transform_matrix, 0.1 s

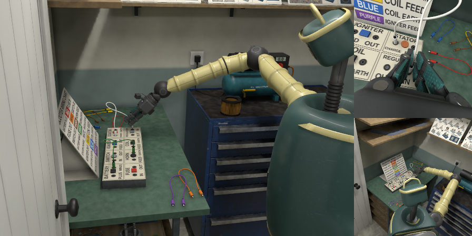R 960 -283 92, 60 39 -70, 54 -84 -1, 11. Base. Camera 31 1132 813, 39 -84 -38, -90 -44 4
matrix: 0.597 0.537 0.596 0.960 0.373 -0.844 0.386 -0.283 0.710 -0.009 -0.704 0.092; gripper: 0.011
base: 0.000 0.000 0.000

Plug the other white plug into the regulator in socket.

matrix: 0.597 0.536 0.596 0.960 0.373 -0.844 0.386 -0.283 0.710 -0.008 -0.704 0.085; gripper: 0.007
base: 0.000 0.000 -0.001
